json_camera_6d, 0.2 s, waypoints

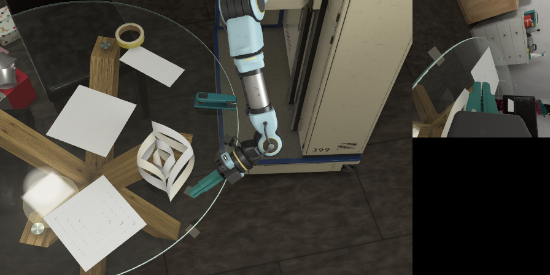R -33 148 1554, -81 57 14, -49 -53 -69, 1. Camera 2256, 0 -53 -85
{"arm": {"position": [-0.033, 0.148, 1.554], "rotation": [0.318, 0.625, -0.713, -0.492, -0.534, -0.688], "gripper": 0.001}}

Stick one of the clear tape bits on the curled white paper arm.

{"arm": {"position": [-0.066, 0.121, 1.558], "rotation": [0.305, 0.579, -0.756, -0.551, -0.540, -0.636], "gripper": 0.000}}
